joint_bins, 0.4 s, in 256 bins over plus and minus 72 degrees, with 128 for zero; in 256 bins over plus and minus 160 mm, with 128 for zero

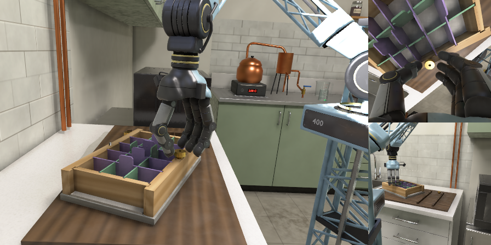R joints 59 46 70 118 125 -57 27, 614 -69 116, 0 -1 -100, -97 -23 0, 36, tips 0 -30 176, 30 28 178, 0 29 178, -30 28 178. Torso joints 562. Camera 865 461 331, -42 -87 -26, -90 42 6

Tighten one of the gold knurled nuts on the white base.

127 129 127 128 127 129 128 42 128 133 128 128 123 128 128 123 128 128 124 128 128
